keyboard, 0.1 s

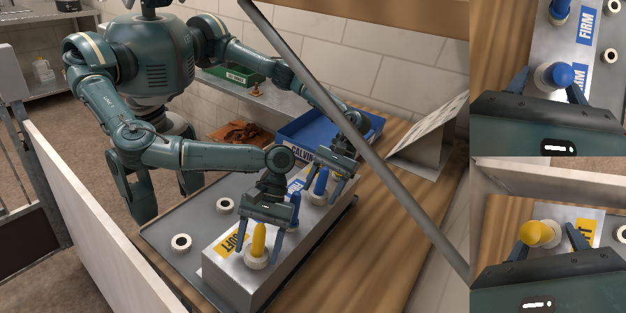R 74 546 409, -18 84 -51, -94 2 35, 68. L 258 547 608, -37 84 -39, -72 0 69, 68. Base. Camera 690, 3 58 81, 100 -5 0

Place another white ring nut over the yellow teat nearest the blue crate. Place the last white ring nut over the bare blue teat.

R> d1 r5 w2 L> r5
